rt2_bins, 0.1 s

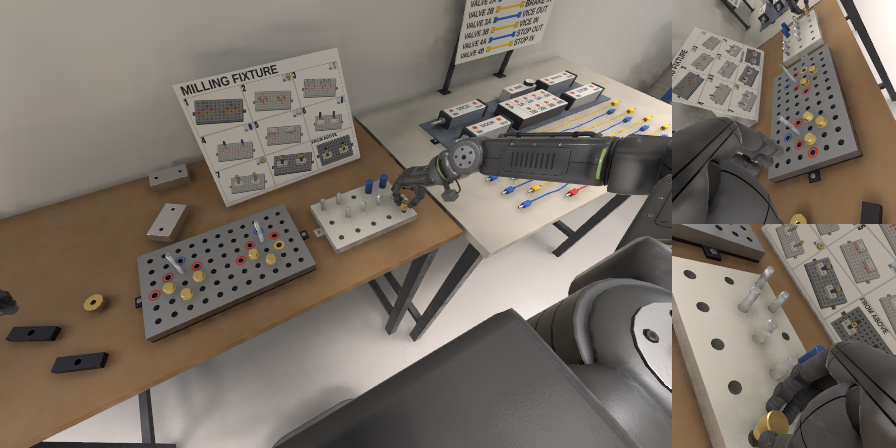R 466 -401 56, 0 0 -100, 84 54 0, 13, tips 13 27 104, 20 52 105, 5 52 105, -8 34 51, -17 33 46. L 429 336 210, 0 0 -100, -42 91 0, 81, tips 13 10 103, 18 -89 104, 3 -90 105, -11 -90 102, -24 -88 86. Base. Camera 120 -34 583, 55 -28 -79, -45 -89 0

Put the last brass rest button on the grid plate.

0 130 148 132 128 128 122 255 128 128 128 128 128 128 128 128 128 128 128 128 128 128 128 128 128 128 128 128 128 0 128 128 128 128 128 128 128 128 128 128 128 128 128 128 128 128 128 128
